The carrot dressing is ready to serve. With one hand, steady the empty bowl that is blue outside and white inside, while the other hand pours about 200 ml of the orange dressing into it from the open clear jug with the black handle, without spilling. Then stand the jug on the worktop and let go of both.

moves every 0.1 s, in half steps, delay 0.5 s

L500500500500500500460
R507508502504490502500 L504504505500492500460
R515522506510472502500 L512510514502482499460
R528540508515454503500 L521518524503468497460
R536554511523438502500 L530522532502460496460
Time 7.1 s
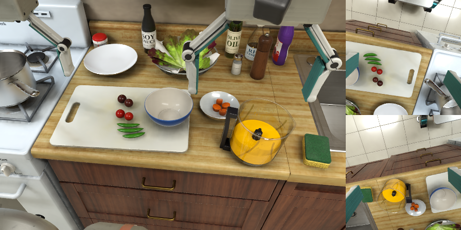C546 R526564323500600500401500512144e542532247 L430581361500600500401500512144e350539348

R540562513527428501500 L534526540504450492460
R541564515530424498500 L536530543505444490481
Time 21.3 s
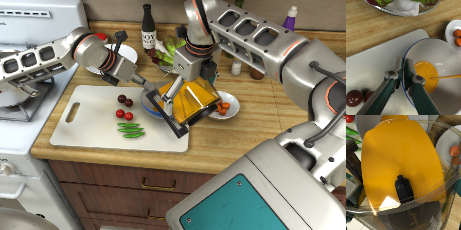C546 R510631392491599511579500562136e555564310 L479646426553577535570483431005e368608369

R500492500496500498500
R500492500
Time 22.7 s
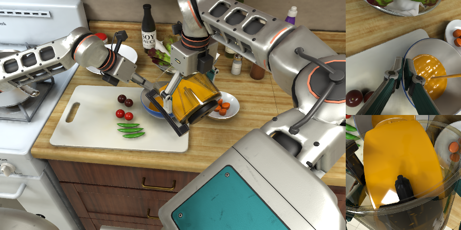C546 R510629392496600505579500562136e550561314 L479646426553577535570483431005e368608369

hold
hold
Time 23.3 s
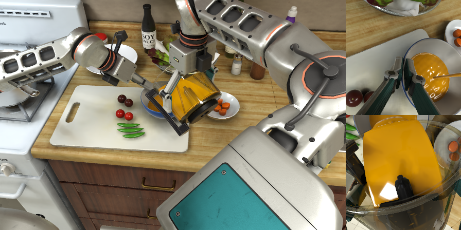C546 R510629393498600504579500562136e549560315 L479646426553577535570483431005e368608369

hold
R498490501496500495500
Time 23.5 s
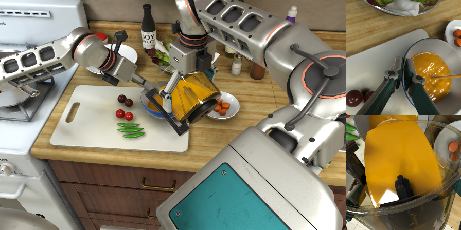C546 R510629393497600504579500562136e549560315 L479646426553577535570483431005e368608369

R499492498496500498500
hold
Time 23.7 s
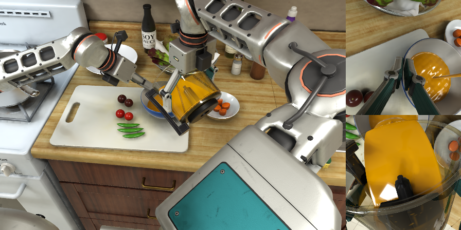C546 R510628392498600502579500562136e548560315 L479646426553577535570483431005e368608369

hold
R502496499501500502500
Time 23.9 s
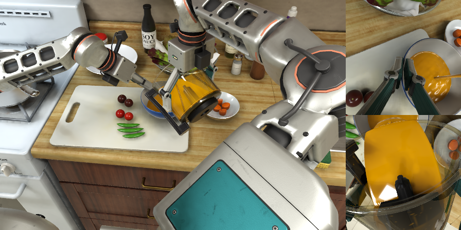C546 R510628393500600501579500562136e547559316 L479646426553577535570483431005e368608369

R502502499511500509500
R503510497523500517500
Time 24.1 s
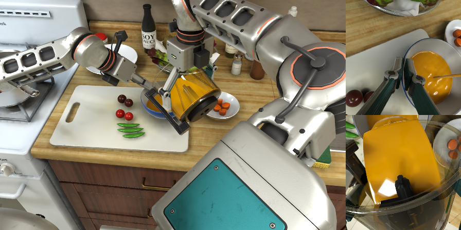C546 R510628393501600500579500562136e546558317 L479646426553577535570483431005e368608369

R503516495531500524500
R503516495533500527500 L502502496
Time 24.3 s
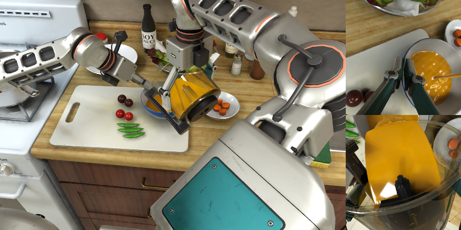C546 R509627393501600499579500562136e545558317 L479646426553577535570483431005e368608369

R502514496532500528500
R502512496532500528500
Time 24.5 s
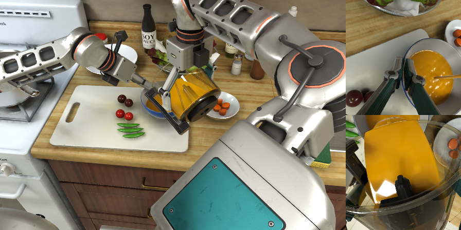C546 R510628393500600500579500562136e546558317 L479646426553577535570483431005e368608369

R500504497533500527500
R499496498533500527500
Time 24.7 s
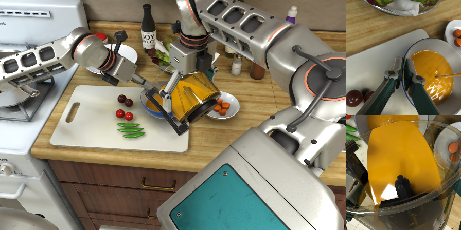C546 R510629393495600507579499562136e550560314 L479646426553577535570483431005e368608369

R502488496533500527500
R508488491532500525500
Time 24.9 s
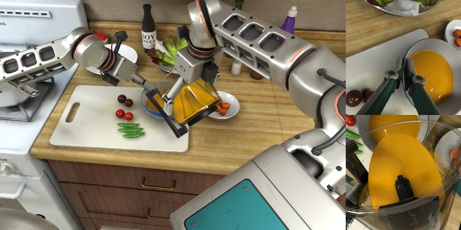C546 R510631392487597518579499562136e557566308 L479646426553577535570483431005e368608369

R516490481533500527500
R519492473533498527500
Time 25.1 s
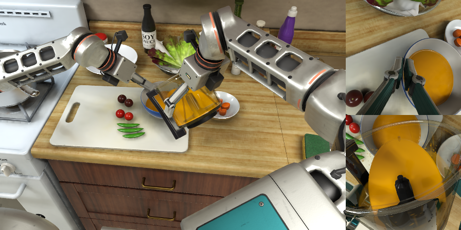C546 R510633392479594527579500562136e563571301 L479646426553577535570483431005e368608369

R524496469533498527500
R527498470533500527500
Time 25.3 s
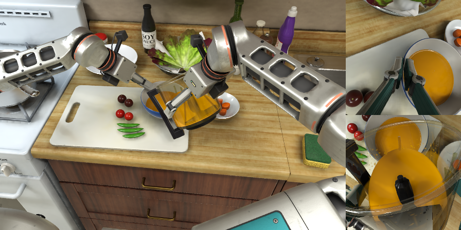C546 R510633392471588537579500561136e567577295 L479646426553577535570483431005e368608369

R543504474532508525500
R562508474528514524500
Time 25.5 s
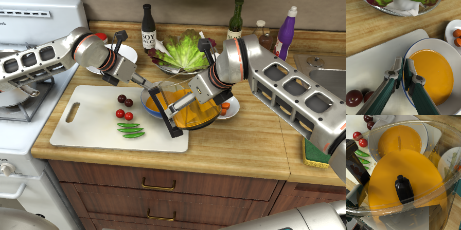C546 R511632391465582546579500561136e571583288 L479646426553577535570483431005e368608369

R584512476525522521500
R597514478521526519500e487554404
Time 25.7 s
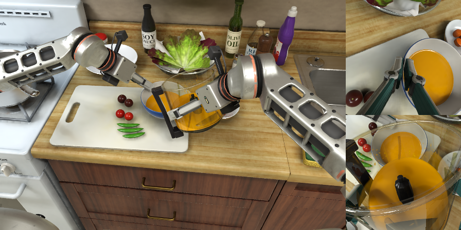C546 R512632389458573554579500562136e574589279 L479646426553577535570483431005e368608369

R604516480517528517500
R605516482514528517500
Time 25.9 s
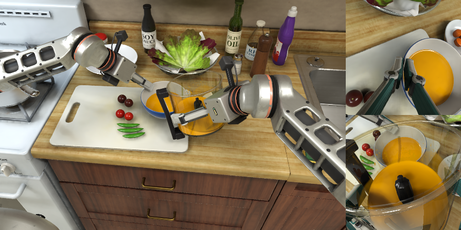C546 R515632387452563561579500562136e575595270 L479646426553577535570483431005e368608369

R604516483513530515500
R601518483514530514500e479540442
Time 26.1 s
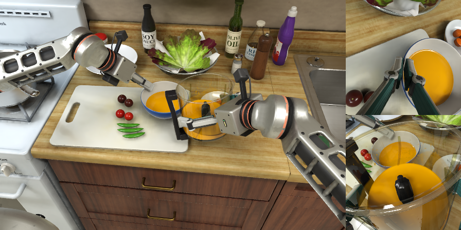C546 R521633384451554569582500558136e576600260 L479646426553577535570483431005e368608369

R586526484512524511500e481542456
R568534487509518508500e483542467
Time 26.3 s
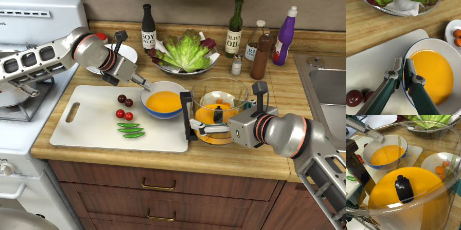C546 R529635383455546576586502551136e575605252 L479646426553577535570483431005e368608369

R543542492e489532483
R523544493e492526494
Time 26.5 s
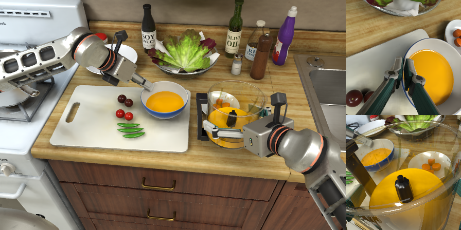C546 R539636381459540582590504543136e573609245 L479646426553577535570483431005e368608369

R510538497e497514500
R503528497
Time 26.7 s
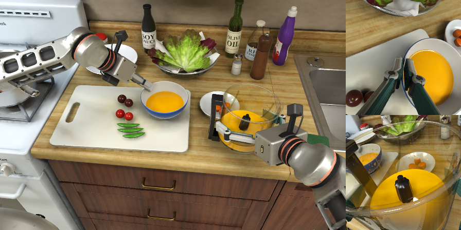C546 R548638380465535587594506535136e571612239 L479646426553577535570483431005e368608369

R502516499
hold
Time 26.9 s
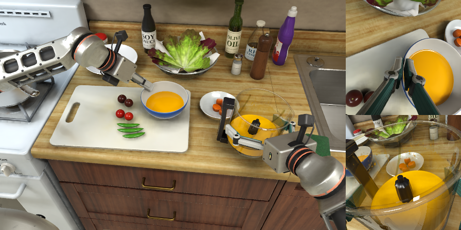C546 R553642379469532590595507530136e570617236 L479646426553577535570483431005e368608369

hold
R499498498
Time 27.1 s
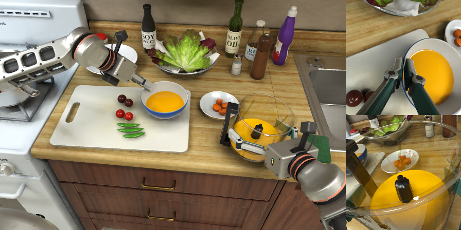C546 R555646378470531590595508530136e569619235 L479646426553577535570483431005e368607369

hold
R497502500500500500510 L500504497500502503534
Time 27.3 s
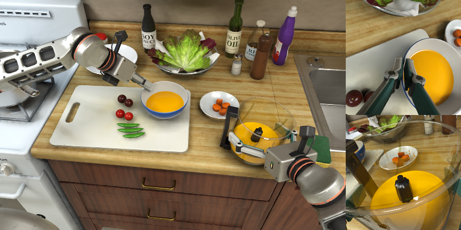C546 R556649378470531590595508530136e569620235 L479646426553577535570483431005e368608369

hold
R500502500
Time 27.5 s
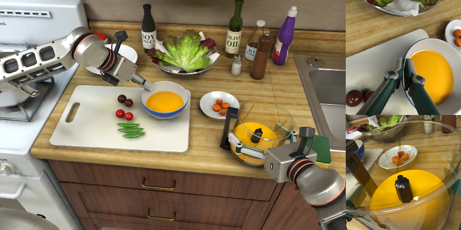C546 R556649378470531590595508530136e569621235 L479646426553577535570483431005e368608369

hold
hold
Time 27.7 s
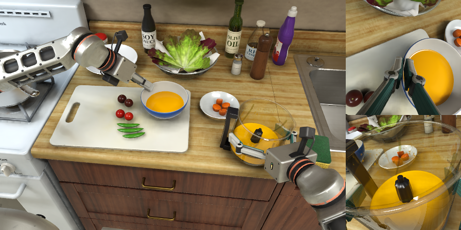C546 R556649378470532590595508529136e569621235 L479646426553577535570483431005e368608369

R500500500500500500493
hold
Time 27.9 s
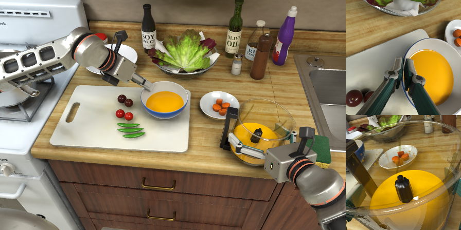C546 R556649378470531590595508529136e569620235 L479646426553577535570483431007e368608369

hold
hold
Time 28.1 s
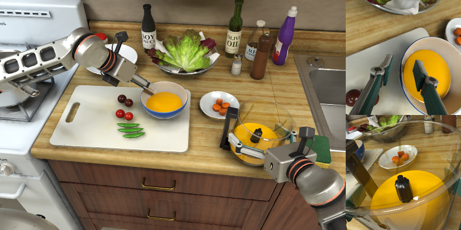C546 R556649378470532590595508529137e569620235 L479646426553578535570484430040e368608369

hold
hold
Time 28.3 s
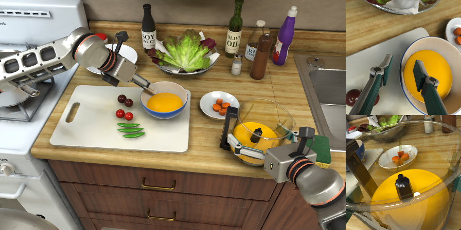C546 R556649378470532590595508530144e569620236 L479646426552578535570484430040e368608369

hold
R499500498500500500507 L489476491
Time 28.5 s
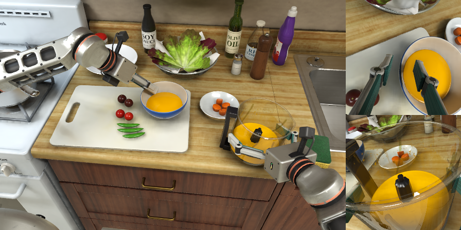C546 R556649378470532590595508529137e569620236 L479646426552578535570484430040e368607369

R500500494 L477452483
R508498475 L464424476
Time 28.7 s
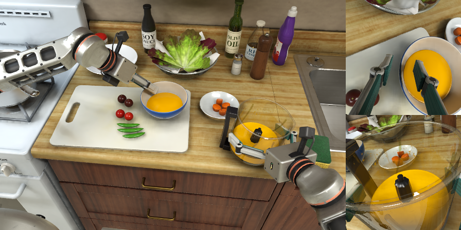C546 R556649378470532590595508529137e569620236 L479646426552578535570484430040e368607369

R515494453 L458414472
R524490430 L457400471
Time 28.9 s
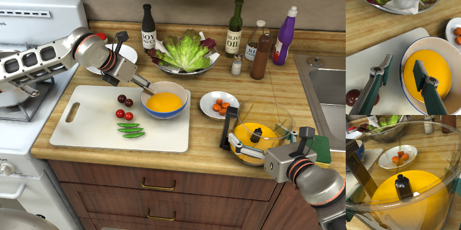C546 R556649378470532590595508529137e569620236 L479646426552578535570484430040e368607369

R528484419 L457396471e457446505
R528466416 L461404475e469450503
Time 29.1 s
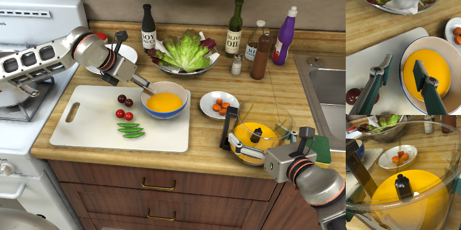C546 R556649378470532590595508530142e569620236 L478644425552578535570484430040e368607369

R528446421 L470424481
R523424431e470500449 L484456487
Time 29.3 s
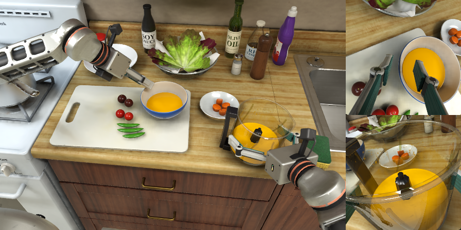C546 R556649376470532590595508529144e568621234 L475637423552578535570484430040e364604370

R520412441 L493480495
R515414453
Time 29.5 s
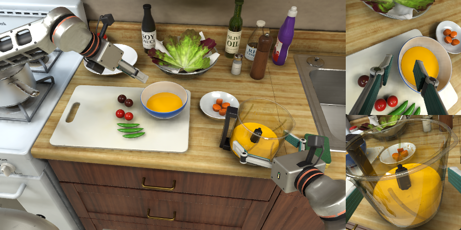C546 R558648369470532590595508529144e566623229 L471628420552577535570484430040e360599371

R513430466
R507458481
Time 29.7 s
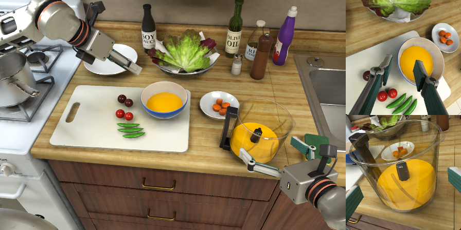C546 R561645362470531590595508529144e562624222 L467620418552577535570484430040e356595372

R504480492
hold
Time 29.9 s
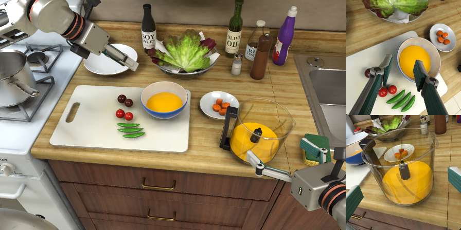C546 R563638356470532590595508529144e559624217 L466616417552578535570484430040e355592372

hold
hold
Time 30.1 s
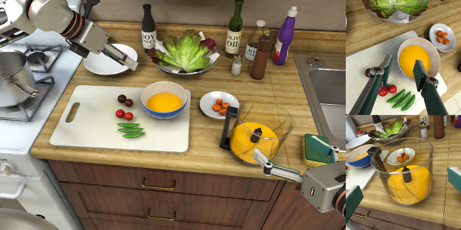C546 R564631351470532590595508529144e557623214 L466616417552578535570484430040e355591372

hold
hold
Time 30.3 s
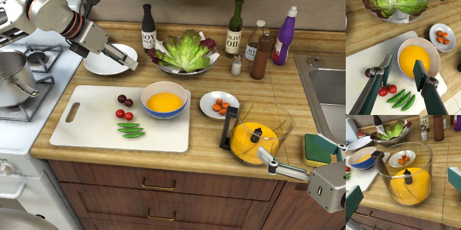C546 R565627350470532590595508529144e557622213 L466616417552578535570484430040e355591372

hold
hold
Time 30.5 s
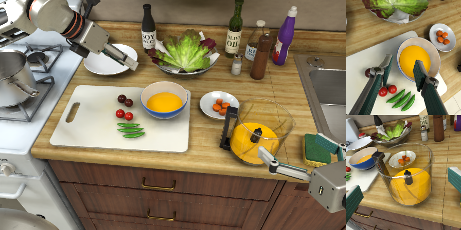C546 R565627350470532590595508529144e557622213 L466616417552578535570484430040e355591372

hold
hold
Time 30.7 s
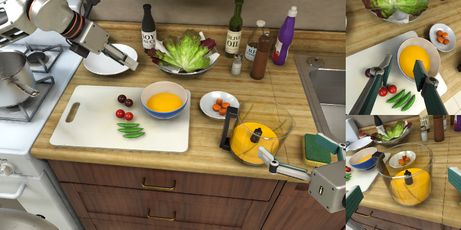C546 R565627350470532590595508529144e557622213 L466616417552578535570484430040e355591372

hold
hold
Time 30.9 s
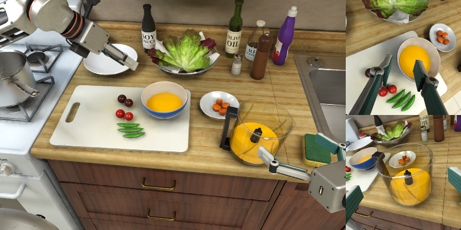C546 R565627350470532590595508529144e557622213 L466616417552578535570484430040e355591372

hold
hold
